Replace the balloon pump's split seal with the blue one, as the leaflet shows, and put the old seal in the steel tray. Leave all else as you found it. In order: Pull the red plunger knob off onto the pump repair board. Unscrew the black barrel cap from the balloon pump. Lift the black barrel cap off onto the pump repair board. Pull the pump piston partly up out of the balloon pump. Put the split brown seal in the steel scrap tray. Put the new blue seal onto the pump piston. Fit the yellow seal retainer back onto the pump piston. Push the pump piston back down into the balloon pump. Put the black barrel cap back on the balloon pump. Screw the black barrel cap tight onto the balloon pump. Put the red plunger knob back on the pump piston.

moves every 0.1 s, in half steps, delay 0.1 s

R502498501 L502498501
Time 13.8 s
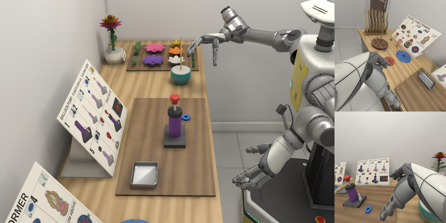C534 R539671599465565433407469519104t509490633i525612635m507613635r489613631e599686704 L554680440439566544539476589104t509510633i525388635m506387635r489387631e663690418

R502496501 L502496501
R503490502e500492500 L503488502e498490499
R503478502e502482501 L503476502e500478500
R503468502e502470501 L503466502e500468500
R502460501e500462500 L502460501e498460499
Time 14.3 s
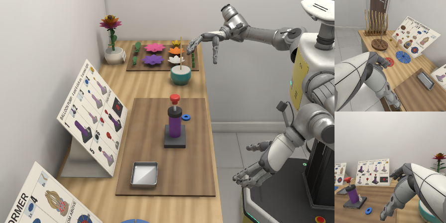C534 R539668599465565433407469519104t509490633i525612635m507613635r489613631e599684704 L554677440439566544539476589104t509510633i525388635m506387635r489387631e663688418

R502454501e498456499 L502454501e497456498
R502446501e496450500 L502444501e495450497
R503452502e498458499 L503450502e497456498
R503456502e500460500 L503456502e498458499
R502460501e500462500 L501460503e500460500
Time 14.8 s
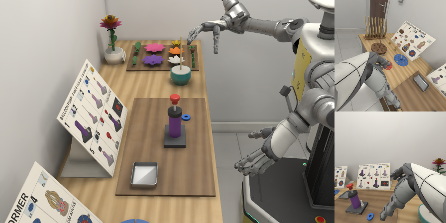C534 R539655599465565433407469519104t509490633i525612635m507613635r489613631e598672704 L554664440439566544539476589104t509510633i525388635m506387635r489387631e662676417

R502456501e500460500 L501454503e498456499
R503454502e500458500 L502452501e498456499
R503458502e502460501 L503456502e500458500
R503458502e502460501 L503458502e500458500
R502456501e500458500 L502454501e500456500
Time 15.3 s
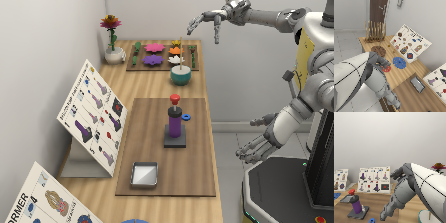C534 R539644599465565433407469519104t509490633i525612635m507613635r489613631e599660704 L554653440439566544539476589104t509510633i525388635m506387635r489387631e662665417

R502454501e500456500 L502454501e500454500
R503452502e500454500 L503452502e498452499
R503456502e500458500 L503456502e500458500
R503454502e500458500 L503454502e498456499
R502456501e500460500 L502454501e498456499
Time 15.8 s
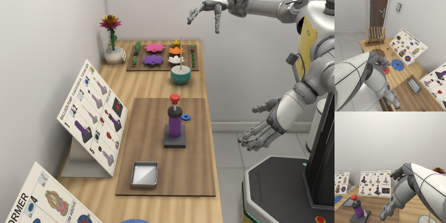C534 R539632599465565433407469519104t509490633i525612635m507613635r489613631e599648704 L554641440439566544539476589104t509510633i525388635m506387635r489387631e662653418

R501456503e500460500 L502454501e498456499
R503458502e500460500 L503456502e500458500
R503458502e500460500 L503456502e500458500
R503456502e500458500 L503454502e498456499
R503456502e500458500 L501456503e498458499
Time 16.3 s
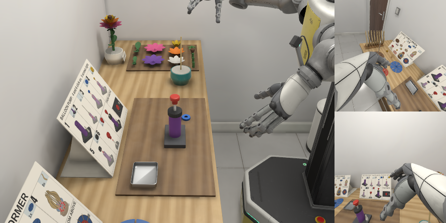C534 R539620599465565433407469519104t509490633i525612635m507613635r489613631e599637704 L554629440439566544539476589104t509510633i525388635m506387635r489387631e662641418

R503464502e502464501 L501464503e502462501
R502474501e504474500 L503474502e503470502
R502486501 L503484502e504482500
Le501494498
hold
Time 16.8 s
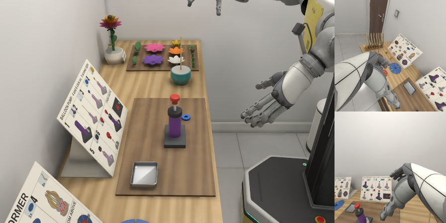C534 R539613599465565433407469518104t509490633i525612635m507613635r489613631e599628704 L554622440439566544539476589104t509510633i525388635m506387635r489387631e663632418

hold
L503496502
hold
B499502500
B497509500
B494520500
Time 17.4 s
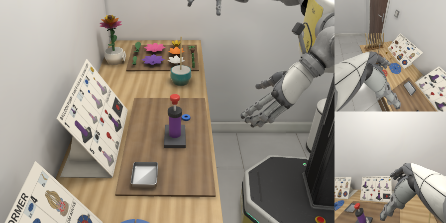C534 R539613599465565433407469519104t509490633i525612635m507613635r489613631e599628704 L554622440439566544539476589104t509510633i525388635m506387635r489387631e663632417

B490532499
R504496490 B487543499
B484551499
B482557500
B481561499
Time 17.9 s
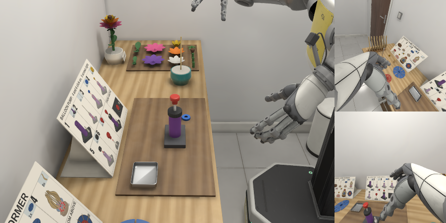C534 R543613580465565433407469519104t509490633i525612635m507613635r489613631e602628685 L557622421439566544539476589104t509510633i525388635m506387635r489387631e666632398

B482561499
B482558499
B483554500
B485547500
B488539500
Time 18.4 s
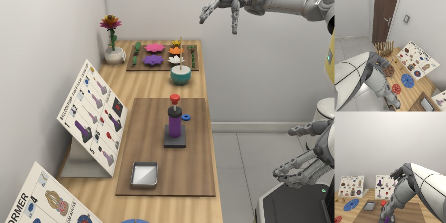C534 R548613547465565433407469519104t509490633i525612635m507613635r489613631e608628652 L562622387440566545539476589104t509510633i525388635m506387635r489387631e670632365

B492528499
B495516499
hold
hold
hold
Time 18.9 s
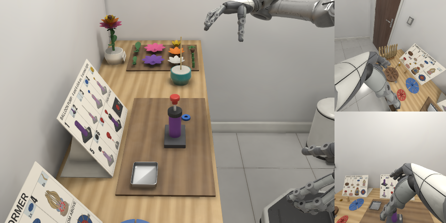C534 R550613534464565433407469519104t509490633i525612635m507613635r489613631e611629639 L564622374440566545540476589104t509510633i525388635m506387635r489387631e672632352

hold
hold
hold
R503498502
hold
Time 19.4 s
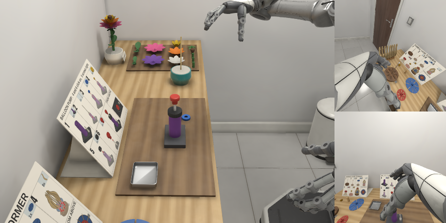C534 R550613534465565433407469519104t509490633i525612635m507613635r489613631e610628639 L564622374440566545539476589104t509510633i525388635m506387635r489387631e672632352

hold
hold
L502498501
L500498507503500502500
L493498519511500505500
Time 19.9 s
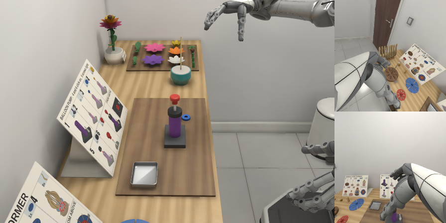C534 R550613534464565433407469519104t509490633i525612635m507613635r489613631e610628639 L564622375440566545539476589104t509510633i525388635m506387635r489387631e672632352

L486498534522502507500e491508499
L477498547533502511500e487512501
L473496558542500512500e483520501
L470492571554500512500e476524501
L468486581565502513500e472528504
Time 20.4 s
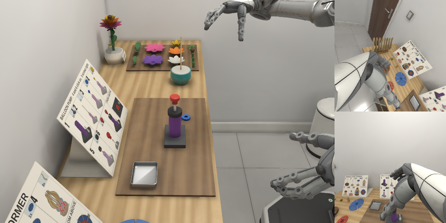C534 R550613534464565433407469519104t509490633i525612635m507613635r489613631e610628639 L558621385436549559542458581104t509510633i525388635m506387635r489387631e669635352

L467480590576502510500e466532505
L468474596588502506500e462534507
L471468595597502500500e460538508
L472460593607502492500e453540511
L472454589618504482500e448540512
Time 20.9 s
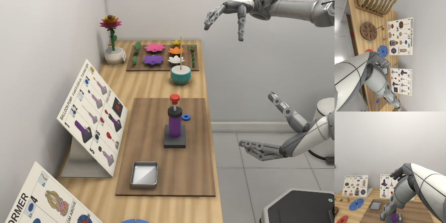C534 R550613534464565433407469519104t509490633i525612635m507613635r489613631e610628639 L549614410435493575545417532104t509510633i525388635m506387635r489387631e660643353

L474454583624508472500e445540515
L472456575627512460500e439540518
L467460567631516450500e432538521
L463470562631520438500e428538524
L458484559632526429500e426536527
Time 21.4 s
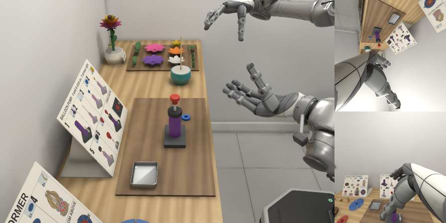C534 R550613534464565433407469519104t509490633i525612635m507613635r489613631e610628639 L540600430425446538515430430104t509510633i525388635m506387635r489387631e645652357

L452496557629528423500e427532530
L448510560624530415500
L447524569620532410500
L448538576615532407500
L450550580609530406500e427518537
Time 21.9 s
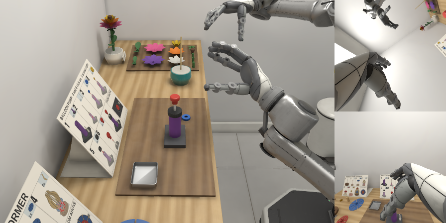C534 R550613534464565433407469519104t509490633i525612635m507613635r489613631e610628639 L525603445402490515482546413104t509510633i525388635m506387635r489387631e625658364

L455562583600526405500e429504533
L461570584591520404500e432498533
L470578585583514406500e436496533
L478584583574506409500e439494533
L486586579562500413500e440488531
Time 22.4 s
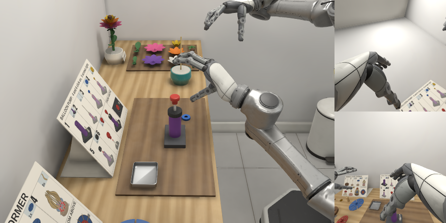C534 R550613534464565433407469519104t509490633i525612635m507613635r489613631e610628639 L513623469427543552541590483104t509510633i525388635m506387635r489387631e607660374

L495586572551496419500e445484527
L501584562543490428500e451482526
L507580552534486434500e455482523
L509572541525486442500e460482522
L512564534518486452500e465482518
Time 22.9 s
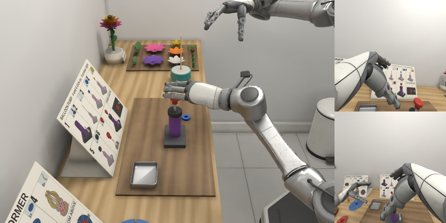C534 R550613535464565433407469519104t509490633i525612635m507613635r489613631e610628639 L513647488460554574590538521104t509510633i525388635m506387635r489387631e594658382

L513554525513486461500e472484515
L511544516508488469500e476486511
L510532511505490477500e482490510
L508520505501494487500e487494509
L505508503500498493500e492496505
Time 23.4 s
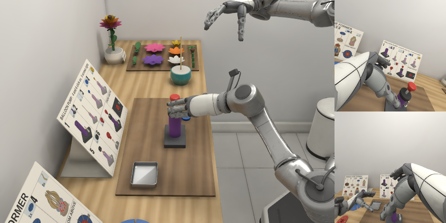C534 R550613535464565433407469519104t509490633i525612635m507613635r489613631e610628639 L516662495470557577594503535104t509510633i525388635m506387635r489387631e588655386

L503500502e494496501
hold
hold
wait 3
L504496498
hold
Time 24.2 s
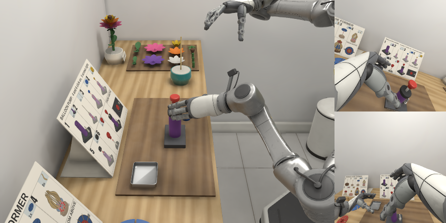C534 R550613535464565433407469519104t509490633i525612635m507613635r489613631e610628639 L516663495471558577593500536104t509510633i525388635m506387635r489387631e587654386

hold
hold
R504498498
R507498493495498497500
R514496485486494491500e501506498
R523494474476492485500e502506501
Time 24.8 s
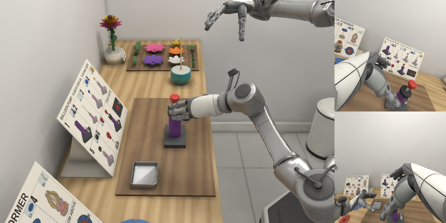C534 R551613533466564431406471519104t509490633i525612635m507613635r489613631e610628639 L517663495471558576593500536104t509510633i525388635m506387635r489387631e587654386

R533492466464488478500e504510498
R540486459454486471500e506514502
R547474456444484462500e506516502
R554462456436482452500e506516499
R556450460426480441500e509522501
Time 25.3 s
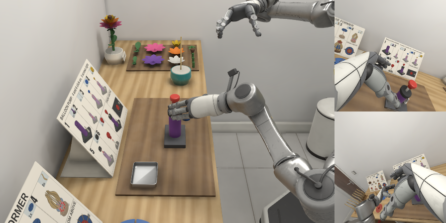C534 R561608522490536407401505512104t509490633i525612635m507613635r489613631e611630639 L517663495471558576593500536104t509510633i525388635m506387635r489387631e587654386

R555436469416478431500e512526500
R546422484409478419500e513528501
R529410502405478407500e511530497
R508402521401478398500e509532496
R484404540398476388500e509534494
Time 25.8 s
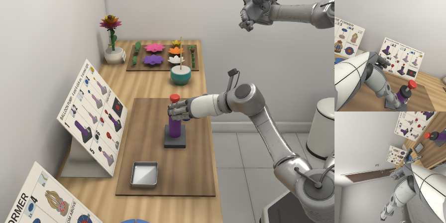C534 R573584518504455411431563465104t509490633i525612635m507613635r489613631e613635639 L517663495471558577593500536104t509510633i525388635m506387635r489387631e587654386

R461412554395474382500e505536492
R443430561393470381500e498536485
R429452557393466381500
R417478549396464380500
R411502541395464382500e479524473
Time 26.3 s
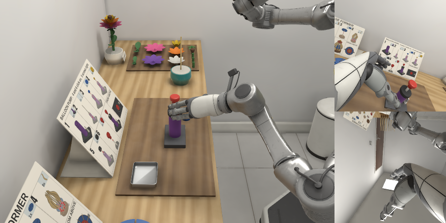C534 R556564535440425473513523404104t509490633i525612635m506613635r489613631e614640638 L517663495471558576593500536104t509510633i525388635m506387635r489387631e587654386

R406528533395466382500e478520474
R406550526395468385500e477518473
R409574516398476388500e475516472
R416592509400484392500e477512476
R428606502404492397500e479508477
